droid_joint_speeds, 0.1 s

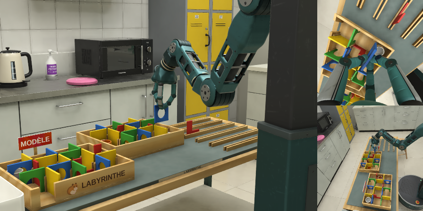R joints -1 28 97 11 -80 167, 594 38 162, 10 3 -99, -95 -29 -10, 2, tips 0 -14 153, 6 3 151, -6 3 152. Torso joints 716. Base. Camera -803 723 486, 88 -42 -20, -43 -90 0

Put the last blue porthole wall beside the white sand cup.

[-0.01, -0.07, -0.12, 0.00, 0.19, -0.03, 0.97, 0.000, 0.000, 0.000, 0.000, 0.000, 0.000, 0.000, 0.000, 0.000, 0.000, 0.000, 0.000, 0.00]
